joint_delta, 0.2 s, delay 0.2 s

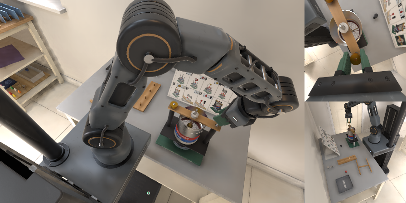R joints 62 16 103 16 77 -142, 281 -318 295, 11 36 -93, 96 -29 0, 27. Torso joints 509. Base. Camera -100 -217 741, 57 25 -78, 45 -89 5

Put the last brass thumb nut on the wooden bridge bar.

R500507502504494497474 B500500500
